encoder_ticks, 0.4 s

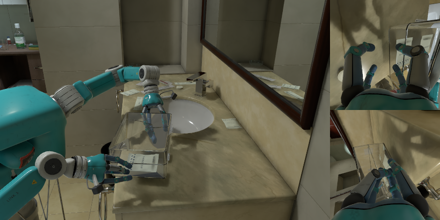R joints 82 21 -50 97 48 -49 -104, 523 163 86, 40 84 -38, -80 12 -59, 0, tips 0 11 115, 18 0 131, 0 17 131, -13 0 129. L joints 140 131 -114 122 -68 72 6, 391 446 82, 44 -35 -83, 86 -11 50, 63, tips 0 39 123, 37 0 123, 0 -38 123, -36 0 123. Torso joints 202. Camera 1040 -292 583, -58 71 -40, 78 63 0
2979,2281,1483,3156,2597,1492,861,0,0,11,115,18,0,131,0,17,131,-13,0,129,3639,3543,756,3438,1277,2867,2120,63,0,39,123,37,0,123,0,-38,123,-36,0,123,202

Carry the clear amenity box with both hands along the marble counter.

3026,2197,1474,3016,2568,1533,868,0,0,17,107,18,0,130,0,23,131,-33,0,133,3622,3395,679,3218,1391,2821,1908,75,0,51,124,38,0,123,0,-38,123,-61,0,122,202
